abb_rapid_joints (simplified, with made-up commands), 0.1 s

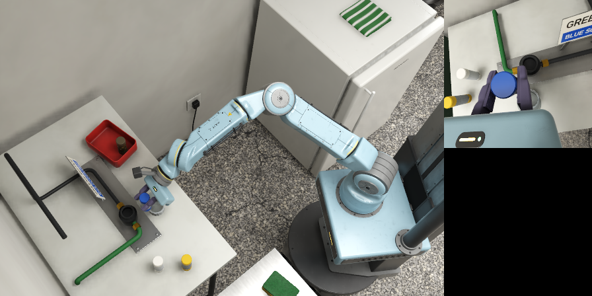R joints 38 64 69 77 120 -28 17, 805 11 157, 72 37 -59, 46 -89 0, 30. Torso joints 460. Base. Camera 707 643 1583, -11 -48 -87, -99 13 5
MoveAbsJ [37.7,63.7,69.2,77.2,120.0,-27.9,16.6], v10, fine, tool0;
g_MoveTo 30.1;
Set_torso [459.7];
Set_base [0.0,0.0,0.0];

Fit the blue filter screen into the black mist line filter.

MoveAbsJ [37.6,64.6,67.4,74.9,117.1,-27.4,20.0], v300, fine, tool0;
g_MoveTo 23.9;
